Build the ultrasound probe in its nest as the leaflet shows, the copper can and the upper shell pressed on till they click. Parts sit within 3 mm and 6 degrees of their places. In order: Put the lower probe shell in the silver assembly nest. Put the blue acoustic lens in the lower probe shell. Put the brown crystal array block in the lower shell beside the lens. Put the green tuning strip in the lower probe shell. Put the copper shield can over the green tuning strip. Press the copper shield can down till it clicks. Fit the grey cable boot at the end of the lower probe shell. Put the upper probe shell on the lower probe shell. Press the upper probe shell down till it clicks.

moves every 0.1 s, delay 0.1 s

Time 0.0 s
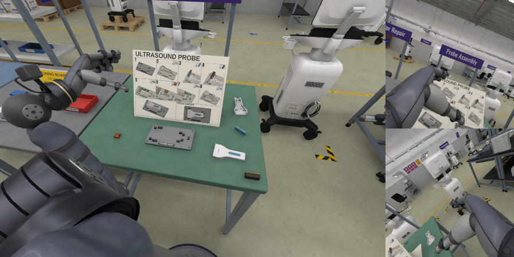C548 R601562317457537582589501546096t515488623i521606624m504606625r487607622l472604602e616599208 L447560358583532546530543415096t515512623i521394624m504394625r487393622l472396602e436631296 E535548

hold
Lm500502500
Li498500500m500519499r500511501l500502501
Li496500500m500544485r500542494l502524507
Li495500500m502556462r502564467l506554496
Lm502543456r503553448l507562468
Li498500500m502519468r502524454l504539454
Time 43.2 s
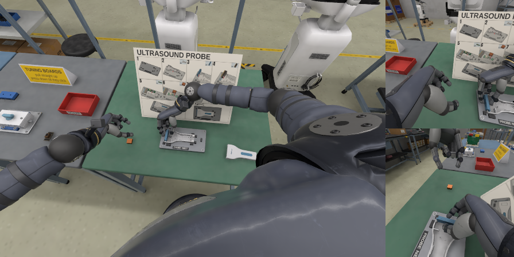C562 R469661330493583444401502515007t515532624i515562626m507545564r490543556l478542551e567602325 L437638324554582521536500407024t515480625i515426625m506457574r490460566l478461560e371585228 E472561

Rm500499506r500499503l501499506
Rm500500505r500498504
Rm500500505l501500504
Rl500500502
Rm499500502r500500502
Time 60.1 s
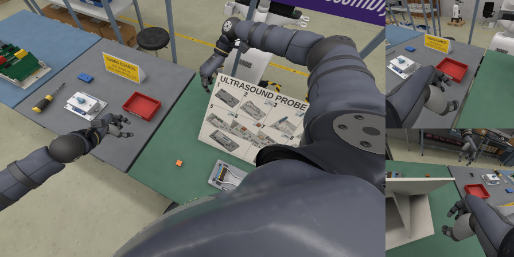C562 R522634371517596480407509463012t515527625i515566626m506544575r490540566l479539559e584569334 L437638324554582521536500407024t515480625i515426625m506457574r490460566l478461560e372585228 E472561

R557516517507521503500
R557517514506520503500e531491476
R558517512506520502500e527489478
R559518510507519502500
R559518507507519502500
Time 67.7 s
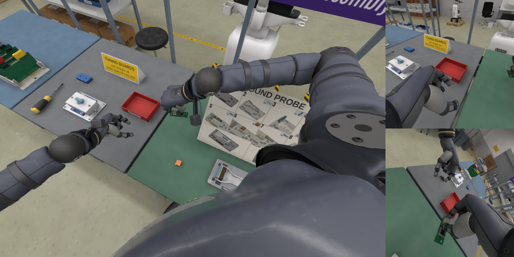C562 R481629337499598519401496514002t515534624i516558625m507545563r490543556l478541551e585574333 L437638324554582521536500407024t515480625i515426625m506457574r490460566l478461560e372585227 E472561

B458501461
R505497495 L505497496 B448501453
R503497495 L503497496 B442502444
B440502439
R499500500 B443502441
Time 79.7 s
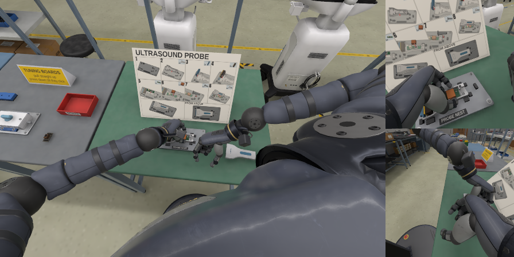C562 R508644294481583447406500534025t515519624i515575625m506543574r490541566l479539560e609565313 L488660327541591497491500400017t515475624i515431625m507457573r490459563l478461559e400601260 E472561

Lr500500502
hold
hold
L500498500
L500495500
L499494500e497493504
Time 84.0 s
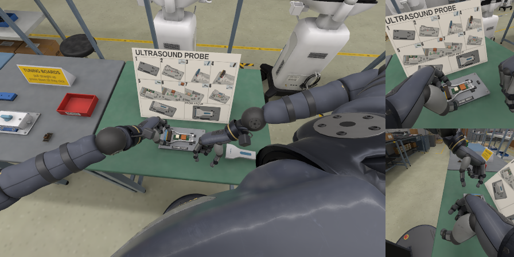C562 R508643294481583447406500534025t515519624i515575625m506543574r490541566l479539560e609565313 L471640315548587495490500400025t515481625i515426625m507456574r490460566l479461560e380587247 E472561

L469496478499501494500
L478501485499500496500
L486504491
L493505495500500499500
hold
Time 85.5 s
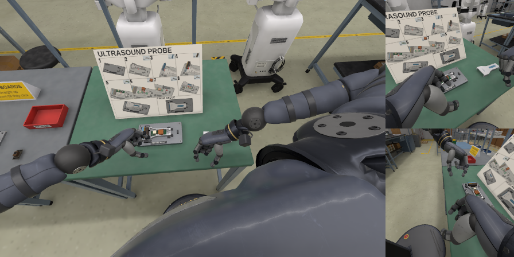C562 R508644294481583447406500534025t515519624i515575625m506543574r490541566l479539560e606565317 L456639305556583494490500401025t515481625i515426625m507456574r490460566l479461560e368579229 E472561

B468502438
B474501449
B481501465
L498501501 B489501481
B496500497
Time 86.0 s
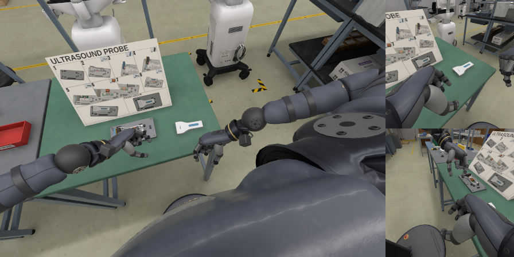C562 R508643294481583447406500534025t515519624i515575625m506543574r490541566l479539560e608565315 L456638305556583495490501401025t515481625i515426625m507456574r490460566l479461560e368579231 E472561

R497501502 L497501501 B500500513
B501500528
R498500500 L498500499 B501500542
B500500553
B500500562
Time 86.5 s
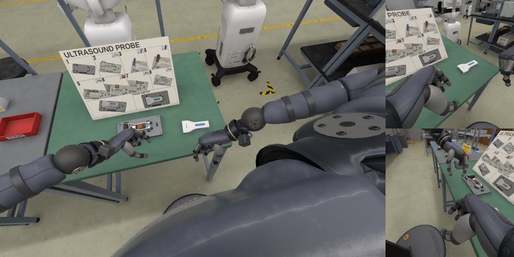C562 R508644294481583447406500534025t515519624i515575625m506543574r490541566l479539560e611565311 L456639305556583494490500401025t515481625i515426625m507456574r490460566l479461560e369578233 E472561

B500500569
B500500574
B500500575
B500500574
B500500569
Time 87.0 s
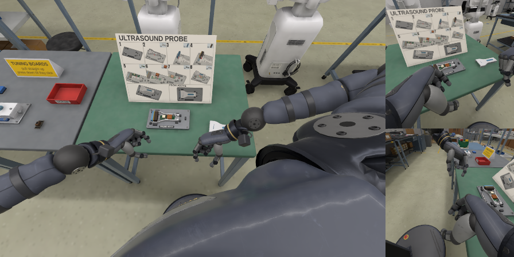C562 R508644294481583447406500534025t515519624i515575625m506543574r490541566l479539560e612565310 L456639305556582495490500401025t515481625i515426625m507456574r490460566l479461560e370578233 E472561

B500500562
B500500552
B500500541
B500500528
R501500500 B500500514
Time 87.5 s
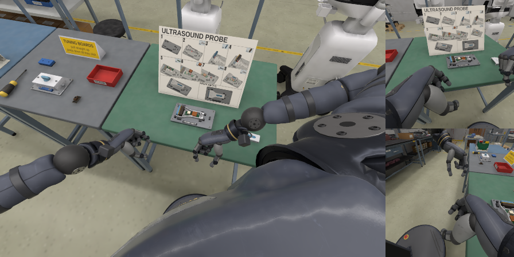C562 R508644294481583447406500534025t515519624i515575625m506543574r490541566l479539560e610565312 L456639305556582495490500401025t515481625i515426625m507456574r490460566l479461560e370578231 E472561

L502500501 B504500502
B513500494
B525500489
R499501503 B536500485
L497502504 B546500482
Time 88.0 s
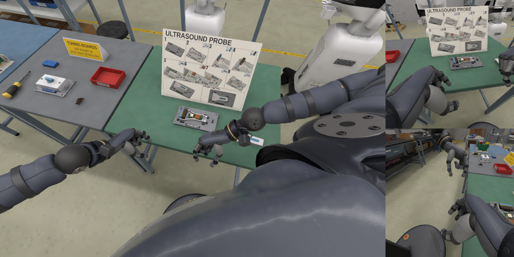C562 R508643294481583447406500534025t515519624i515575625m506543574r490541566l479539560e609565314 L456638306556583495490501401025t515481625i515426625m507456574r490460566l479461560e369579229 E472561

B554499479
B561499476
B565499476
B566499476
B565499475
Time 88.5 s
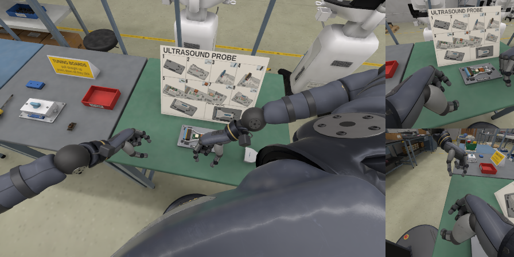C562 R508644294481583447406500534025t515519624i515575625m506543574r490541566l479539560e610565311 L456639305556583495490501401025t515481625i515426625m507456574r490460566l479461560e371579226 E472561

B563499476
B558499478
B550499480
B541499484
B531499489
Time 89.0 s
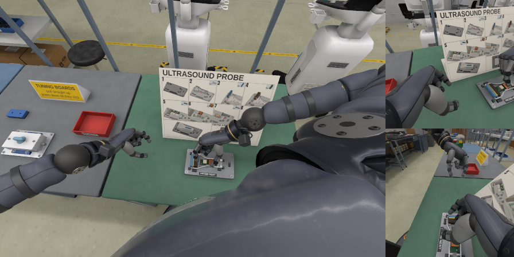C562 R508644293481582447406500534025t515519624i515575625m506543574r490541566l479539560e610565311 L456639305556582494490500401025t515481625i515426625m507456574r490460566l479461560e371579227 E472561

B520500494
B508500499
B501500508
B499500522
L500499498 B500500537
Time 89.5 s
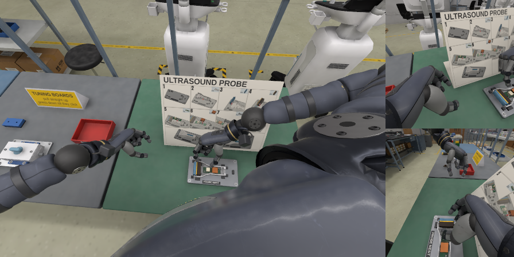C562 R508644294481583447406500534025t515519624i515575625m506543574r490541566l479539560e610565312 L456639305556583494490500401025t515481625i515426625m507456574r490460566l479461560e369579231 E472561

R498500501 B500500550
L497501501 B500500560
B500500568
B500500573
B500500574
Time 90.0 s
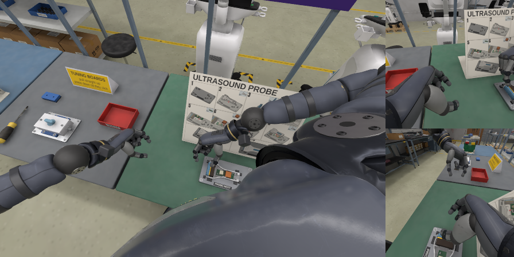C562 R508644294481583447406500534025t515519624i515575625m506543574r490541566l479539560e612565310 L456639305556582494490500401025t515481625i515426625m507456574r490460566l479461560e370578233 E472561

B500500573
B500500568
B500500561
B500500551
B500500539
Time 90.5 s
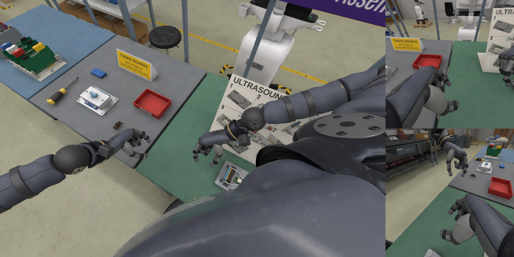C562 R508644294481583447406500534025t515519624i515575625m506543574r490541566l479539560e611565311 L456639305556582495490500401025t515481625i515426625m507456574r490460566l479461560e370579232 E472561

B500500524
B500500510
L502500501
hold
R501500500
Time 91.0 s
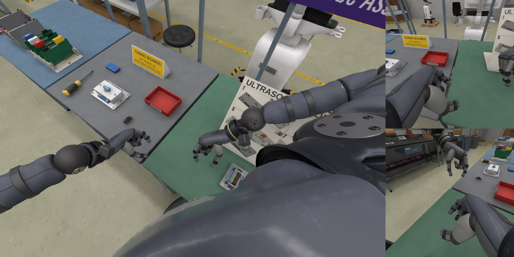C562 R508644294481583447406500534025t515519624i515575625m506543574r490541566l479539560e609565313 L456639305556582495490500401025t515481625i515426625m507456574r490460566l479461560e369579230 E472561

hold
hold
hold
hold
R500496508t500504500i500496500
R499491517501499499500
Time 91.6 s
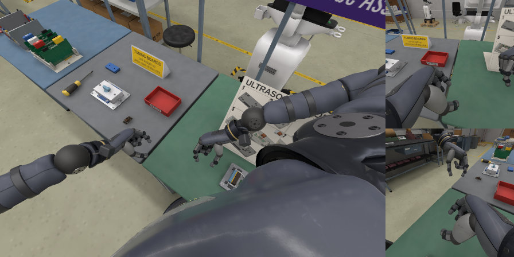C562 R508644294481583447406500534025t515519624i515575625m506543574r490541566l479539560e609565313 L456639305556582495490500401025t515481625i515426625m507456574r490460566l479461560e369579230 E472561

R498486528502497498500t500504500
R497482538504495496500t500503500i500496500
R497479548506492494500t500500501i500499500
R498477554507489493500t500504499i500495499m500500499r500500499l500500499
R502478557508487493500t499500500i500500501m499500500r500499500l500501500
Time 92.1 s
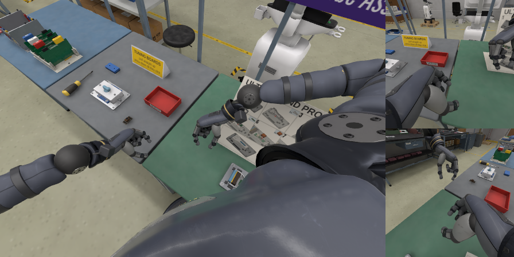C562 R508636311490586451404504527018t515524624i515570625m507543574r490541566l479539560e608563316 L456639305556583495490500401025t515481625i515426625m507456574r490460566l479461560e369579230 E472561

R506481558508486493500t500505499i500496500m500500499r500500499l500500499
R513485557507486494500t500500501i500500501m500500501r500500501l500500501
R519490556506486496500t500503500i500496499r499500500l501500500
R527496553504486497500t500499500i500501500l500500501e487499512
R534500550502487497500t500499500e488499511
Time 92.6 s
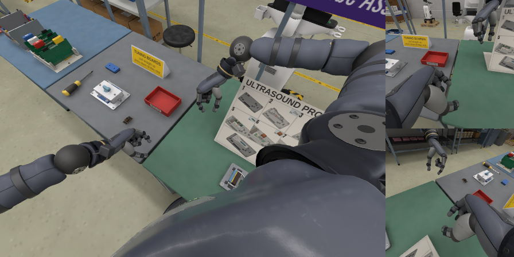C562 R514627342510592463401512504014t515526624i515567625m506543574r490540566l479539560e600564324 L456639305556583495490500401025t515481625i515426625m507456574r490460566l479461560e370579230 E472561

R541504545501487498500e491502507
R547507538500487499500r501500500e494503504
R553510526501487500500e501499499
R556511515503488501500
R558513502504488501500
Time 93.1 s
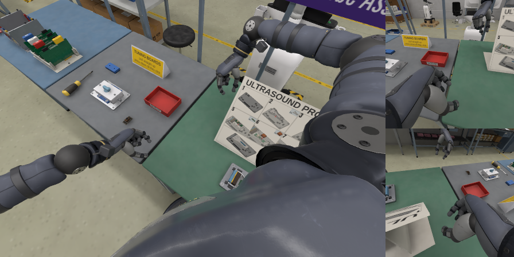C562 R537630364520593468403514480015t515526624i516568625m506543574r490540566l478539560e597564327 L456639305556582495490500401025t515481625i515426625m507456574r490460566l479461560e370579230 E472561

R559514491504488502500
R558516483502488502500
R556518479500487501500
R554521477495485500500
R551524478489483499500
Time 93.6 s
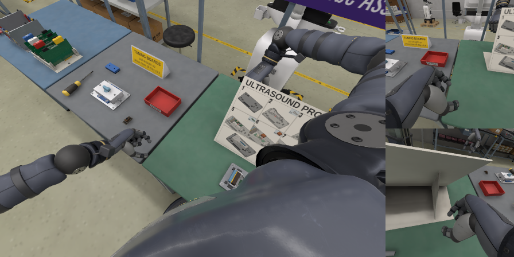C562 R568638359523595477409512460015t515526624i516568625m506543574r490540566l479539560e606561318 L456639305556582495490500401025t515481625i515426625m507456574r490460566l479461560e369579230 E472561

R548526481486483498500
R544527486485484497500
R538525491487488497500
R530521496491492497500
R522515499495495498500
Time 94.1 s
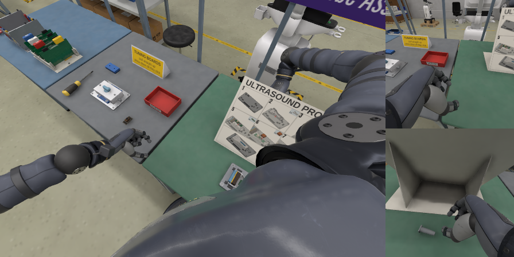C562 R594651350533587464424502435015t515526624i516568625m506543574r490540566l479539560e602569321 L456639305556583495490500401025t515481625i515426625m507456574r490460566l479461560e369579230 E472561

R514510500
R507505501
R502502501
hold
hold
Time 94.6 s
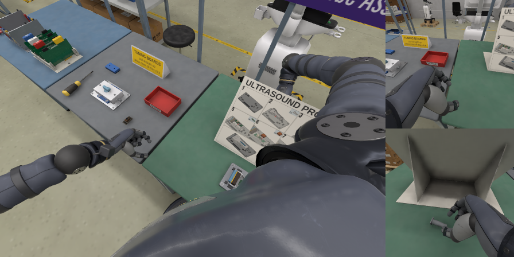C562 R601656349536585461427500431015t515526624i516568625m506543574r490540566l479539560e597574323 L456639305556583495490500401025t515481625i515426625m507456574r490460566l479461560e369579230 E472561

R503502496t500502500i500499500l500500499e502495500
R506504493t500506499i500494499m500500499r500500499e504497498
R508509491t500501500i499499500m499500500r499500500e503501497
R507514491t500505499i500495499m500500499r500500499
R506516493t500500501i500500501m500500501r500500501
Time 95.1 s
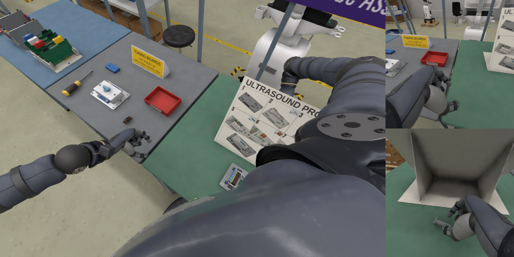C562 R603659346537585462427500431010t515529624i515565625m506543574r490540566l478539559e598574323 L456639305556582495490500401025t515481625i515426625m507456574r490460566l479461560e369579230 E472561

R504515496t500502500i500497500m501500500r500501500
R501512498t500498500i500501500m500500501r500500501
R500508499t500499500
R500504499
hold
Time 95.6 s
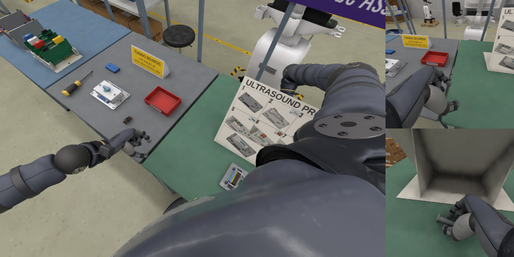C562 R605665345536585461427500431010t515529624i516564625m506543575r490540566l478539559e596578323 L456639305556582495490500401025t515481625i515426625m507456574r490460566l479461560e369579230 E472561

hold
Rt500504500i500498500
Rt500505500i500497500
hold
Rt500504500i500497500
Rt500504500i500497500
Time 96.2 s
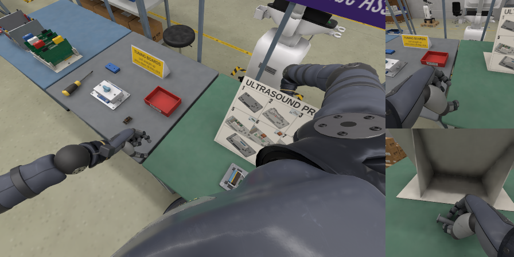C562 R605665345536585462427500431005t515533624i516562625m506543575r490540566l478539559e596578323 L456639305556582495490500401025t515481625i515426625m507456574r490460566l479461560e369579230 E472561

Rt500504500i500497500
Rt500501500i499500500
Rt500504499i500497499m500500499r500500499
Rt501508497i501492497m500500497r500500497l501501498
Rt501511496i502489496
Rm500500497r500500497l501501497
Rm500500497r500500497
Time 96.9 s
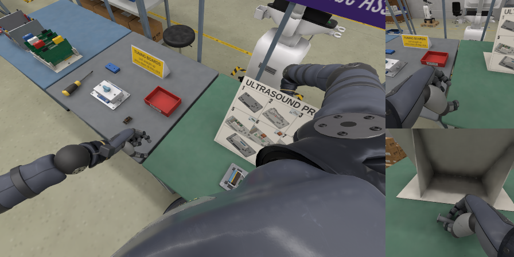C562 R605665345536585462427500431000t515536624i516559625m506544572r490540564l479540558e596578323 L456639305556583495490500401025t515481625i515426625m507456574r490460566l479461560e369579230 E472561

Rm500500497r500500497l500500498
Rt501506498i501494498m500500497r500500497l500500498
Rt500503499i500497499m500500497r500500497l500500498
R500499500m500500497r500501498l500501498
R498494501
R494488502500501500500r499502500
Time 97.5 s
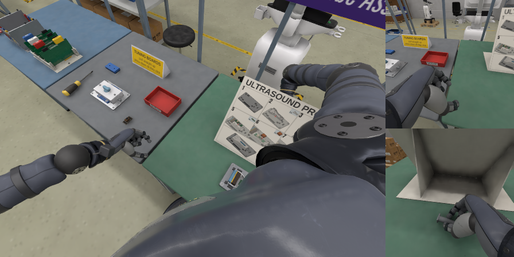C562 R605665345536585462427500431001t515536624i516560625m507544567r490540559l479540554e596578323 L456639305556582495490500401025t515481625i515426625m507456574r490460566l479461560e369579230 E472561

R486481504502503499500
R476476507504505498500
R465472512508509498500
R457471516512514497500
R451471519514518496500t501505499i501496499m500500501l500499501
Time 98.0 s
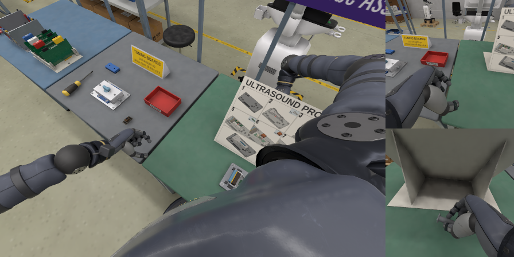C562 R594655348536586465422506437001t515536624i516560625m507544566r490542559l478541553e602570320 L456639305556582495490500401025t515481625i515426625m507456574r490460566l479461560e369579230 E472561

R448474520514521496500t501506499i501494499m500501500
R446477521512522497500t501507498i501493498m500501499r500500499l500500499
R446480521509523497500t501508498i501492498m500501498r500501498
R444483521505524497500t501507498i501493498m500500497r500501497l501501498
R443485519502524497500t501508498i501492498e487501513
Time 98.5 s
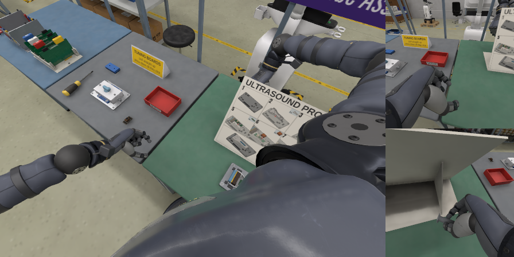C562 R567641360531591472407524473001t515536624i516560625m507545565r490542558l478541553e606563319 L456639305556583495490500401025t515481625i515426625m507456574r490460566l479461560e369579230 E472561

R442487516500525498500t500504499i500496499m500500499e485499515
R442488512500527498500m500500501r500500501e486501513
R445490504501527499500m500500502r500499501l500500501
R448492497503528500500t501506498i501494498
R453494491504528502500t501507498i501493498
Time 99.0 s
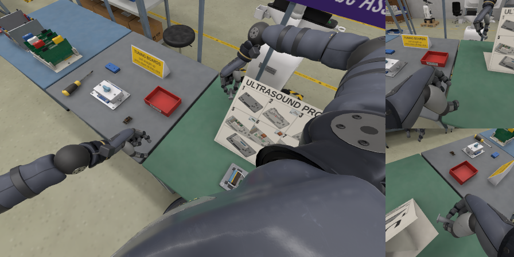C562 R536635367519591462406528519001t515536624i516560625m507545564r490543558l479541552e599564325 L456639305556582495490500401025t515481625i515426625m507456574r490460566l479461560e370579230 E472561

R457495488504528503500t501508497i501492497m500500499r500501499l500500499
R462496485504527503500t501509497i501491497m500500498
R464495483505527503500t501508497i501492497r500501498
R467494482504528504500t501507498i501494498
R471494482503528504500t501508498i501493498
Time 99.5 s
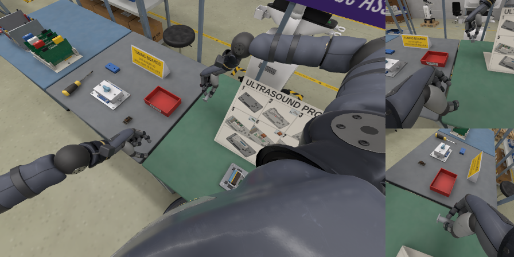C562 R512632361497594466426521564000t515537624i516559625m507545564r490543557l478541552e600563324 L456639305556582495490500401025t515481625i515426625m507456574r490460566l479461560e369579230 E472561

R476494483503527505500t501509497i501492497
R479494484504527506500t501510497i502490497
R482493484504527506500e493507504
R485492483504527507500m500501499
R488493483505525508500
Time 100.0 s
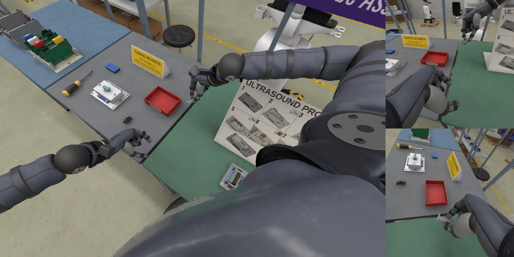C562 R498629352474594479465511593000t515537624i516559625m507544563r490543556l478541551e598566325 L456639305556583495490500401025t515481625i515426625m507456574r490460566l479461560e369579230 E472561

R490495482505523508500
R492498482505519507500t501507498i501493498
R494502483504515505500t501508498i501492498
R496505484502509503500t501507498i501493498
R497506487501505502500t501504499i500496499m500499501r500500501
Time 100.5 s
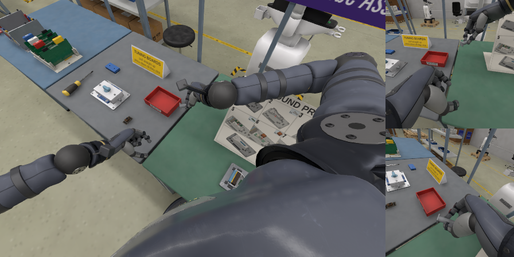C562 R492627343458591501501500600000t515537624i516559625m507545562r490543556l478541551e592575327 L456639305556583495490500401025t515481625i515426625m507456574r490460566l479461560e369579230 E472561

R499504492m500499503r500499502l501500501
Rl501500502
Rm499500503r500499502l501499502
hold
hold
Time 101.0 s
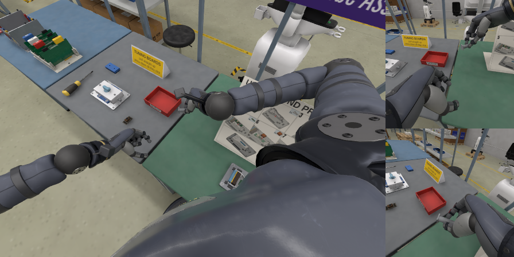C562 R492628340456590504506499600000t515537624i516560626m506544566r490542559l479541553e590578327 L456639305556583495490500401025t515481625i515426625m507456574r490460566l479461560e369579230 E472561

R500500500 B496500493
B489500481
B480501467
B472501455
R504498497 L504498498 B466502445
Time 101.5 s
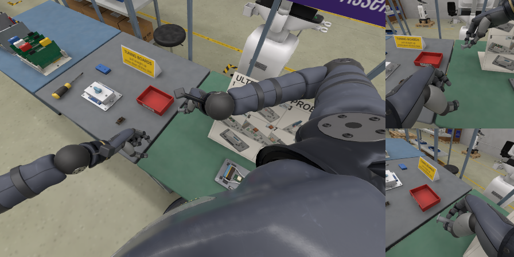C562 R492628339457590503506499600000t516537624i516560626m506545566r490542559l479540553e589578329 L456639305557582494490500401025t515481625i515426625m507456574r490460566l479461560e369579228 E472561

R503499498 B461502436
B457503429
B455503426
L500500499 B454503425
R501499499 B454503426
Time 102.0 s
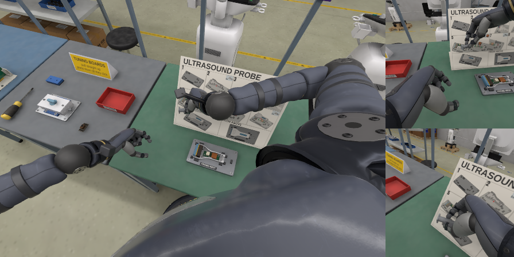C562 R492628340456590503506499600000t516537624i516560626m506545566r490542559l479540553e587578331 L456639305556582494490500401025t515481625i515426625m507456574r490460566l479461560e368579229 E472561

R500499499 B456503429
B460503435
B465502444
B471502454
B479501466
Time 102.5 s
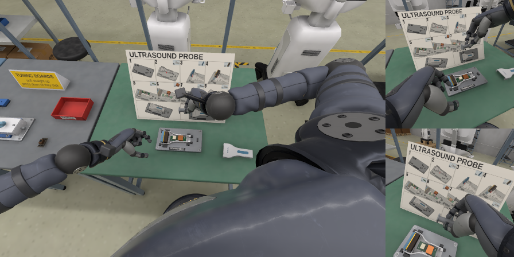C562 R492628340456590504506499600000t516537624i516560626m506545566r490542559l479540553e588578330 L456639305556583495490500401025t515481625i515426625m507456574r490460566l479461560e368579230 E472561

R498501501 B487501479
R497501501 L498501501 B494501491
L497501501
hold
hold
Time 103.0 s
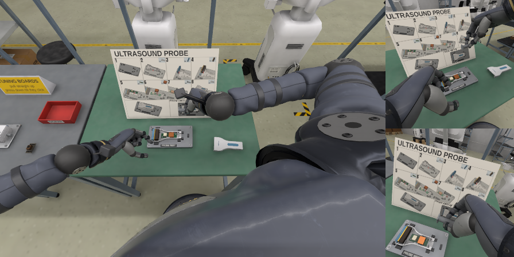C562 R492628339456590503506499600000t516537624i516560626m506545566r490542559l479540553e591578327 L456639305556583495490500401025t515481625i515426625m507456574r490460566l479461560e370579230 E472561

Rt500503499i501495498
hold
hold
hold
hold
